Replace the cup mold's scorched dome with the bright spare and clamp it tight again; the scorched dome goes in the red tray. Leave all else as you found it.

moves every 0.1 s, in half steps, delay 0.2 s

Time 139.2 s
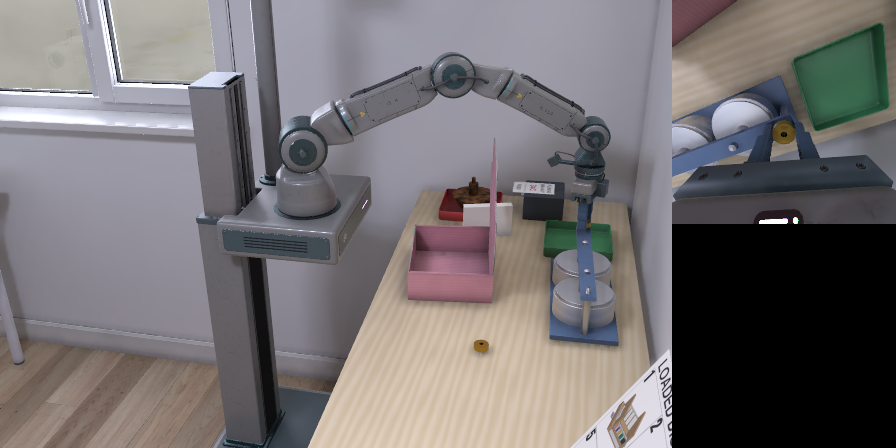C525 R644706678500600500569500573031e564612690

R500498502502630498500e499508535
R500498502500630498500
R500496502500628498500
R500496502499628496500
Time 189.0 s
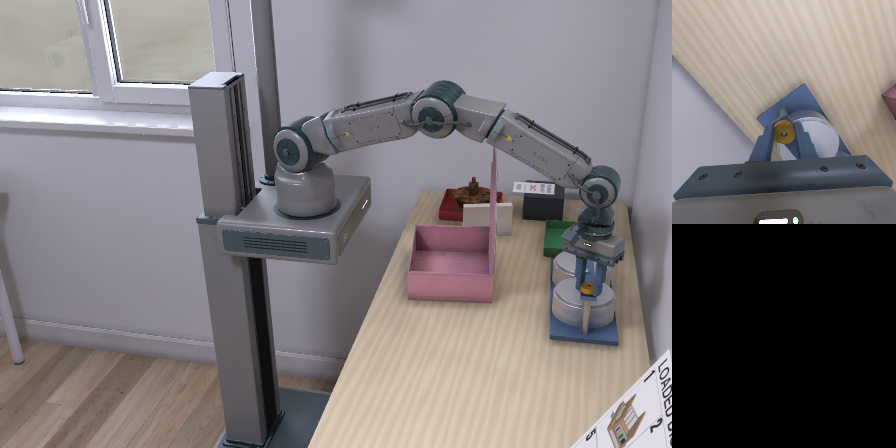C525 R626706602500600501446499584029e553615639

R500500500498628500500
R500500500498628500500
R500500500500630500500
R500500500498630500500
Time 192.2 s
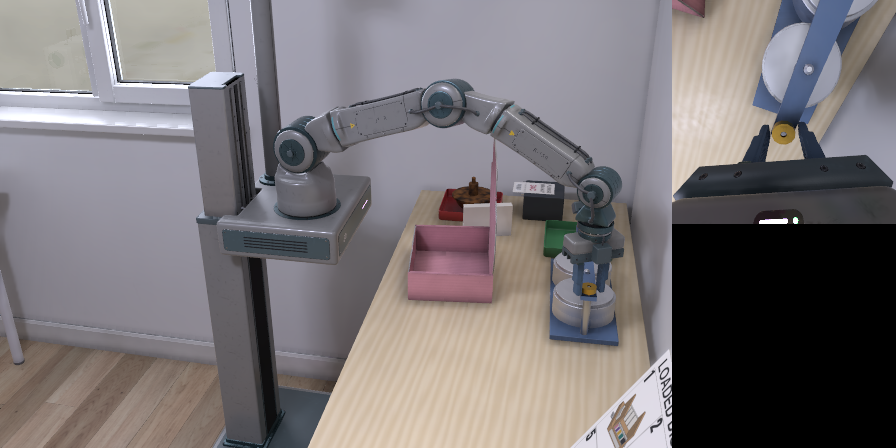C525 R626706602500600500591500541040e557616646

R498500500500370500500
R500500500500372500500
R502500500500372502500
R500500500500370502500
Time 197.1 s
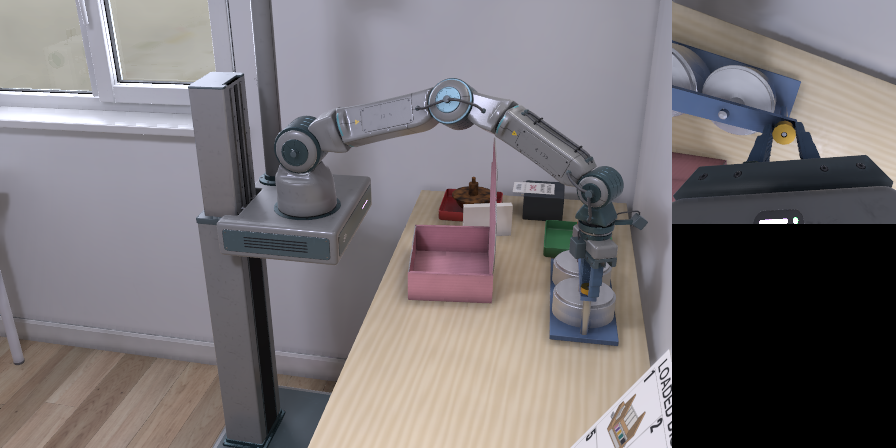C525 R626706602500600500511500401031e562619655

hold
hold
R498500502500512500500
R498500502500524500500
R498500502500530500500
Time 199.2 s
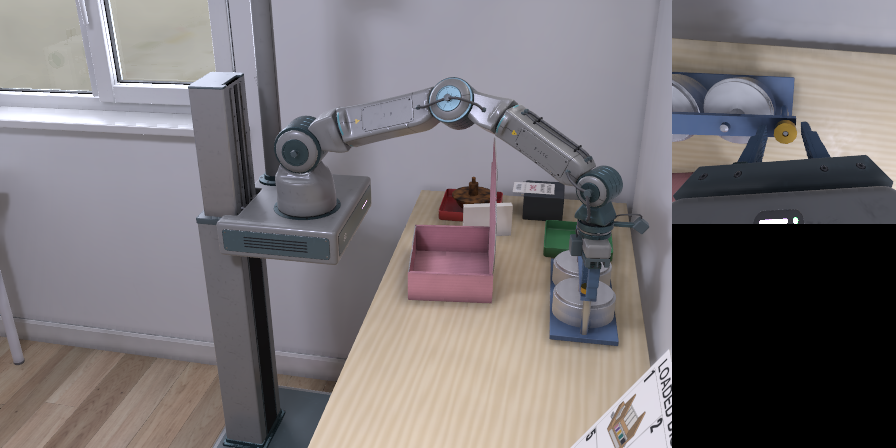C525 R626706603500600500489500401047e562619656

hold
hold
R498480500
R496458503500494500500
R484436509500474500500
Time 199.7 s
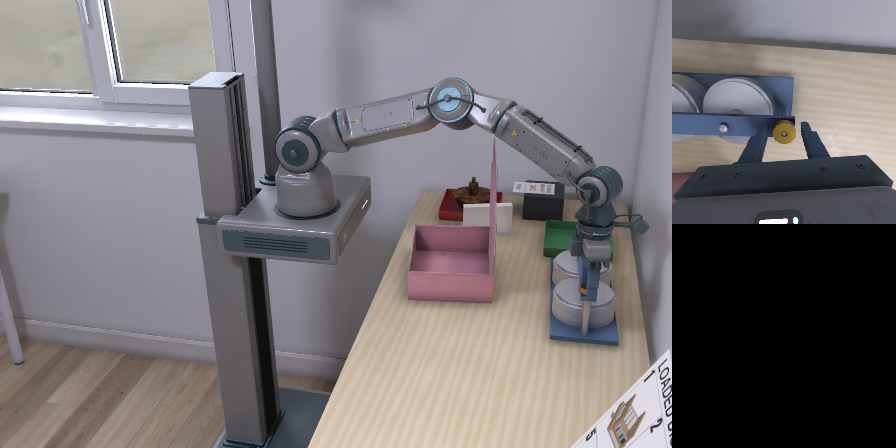C525 R626706602500600500489500401047e562618656

R467428519500450502500
R445424530500428502500
R430424539500416502500
R425430542500418502500
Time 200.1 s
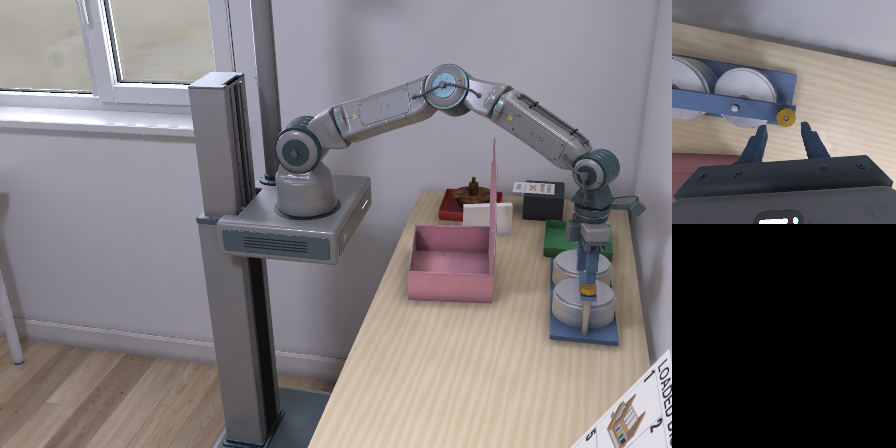C525 R622694605500600500512500401047e557604660

R432438538500426502500
R447456529500444502500
R463470520500462502500
R480484510500480502500
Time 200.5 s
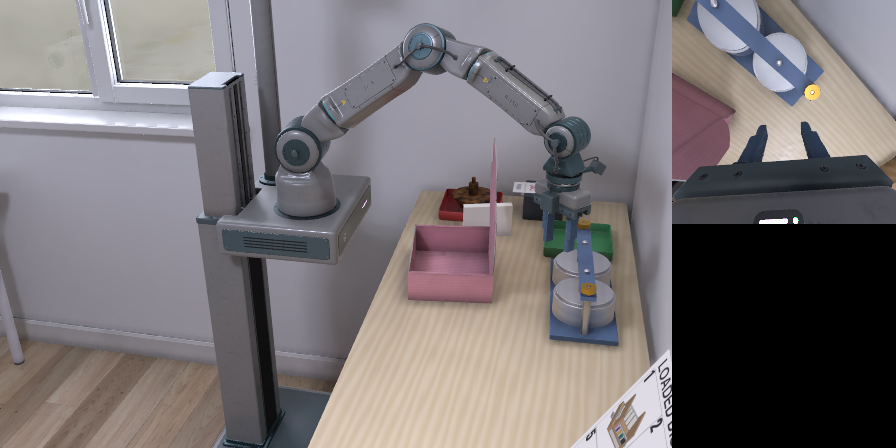C525 R608680612500600500562500421047e545586665

hold
hold
hold
hold
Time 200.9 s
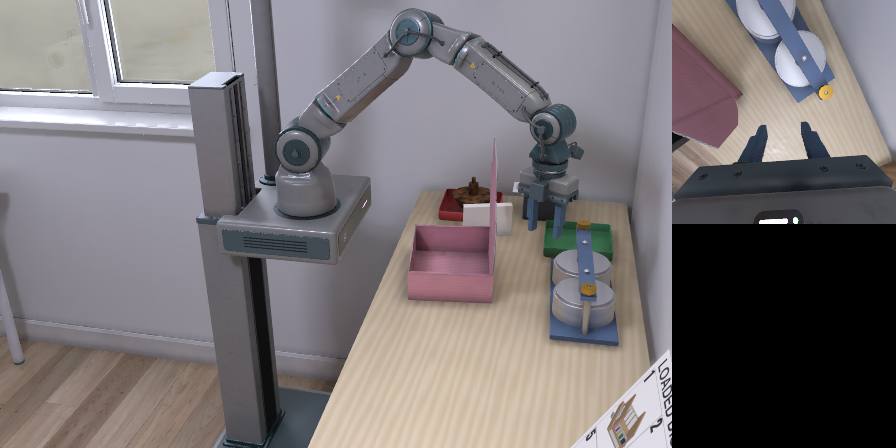C525 R604677614500600500571500430047e543583666

hold
hold
hold
hold
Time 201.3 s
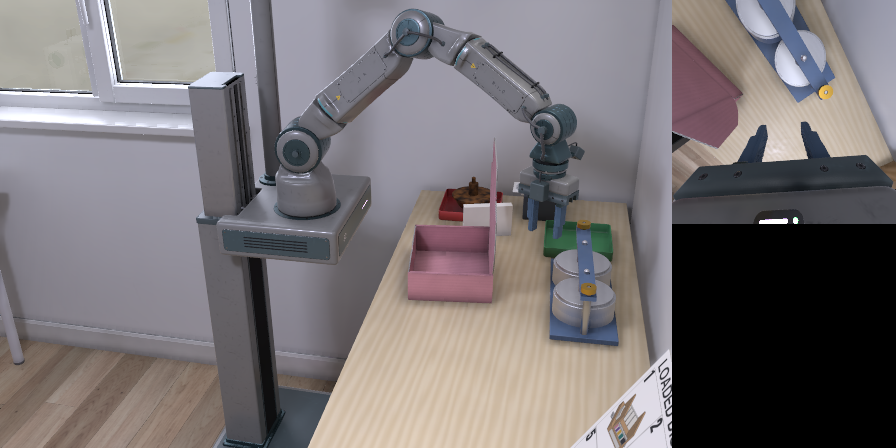C525 R604678614499600500571500430047e543583666

hold
hold
hold
hold
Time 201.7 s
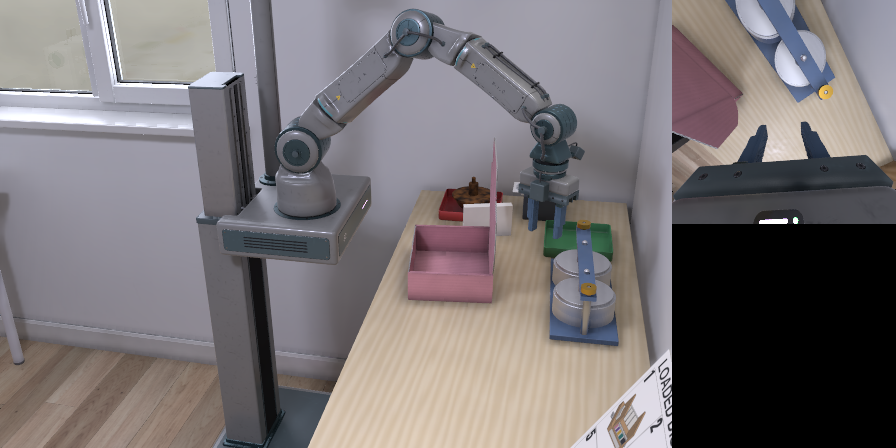C525 R604678614499600500571500430047e543583666

done
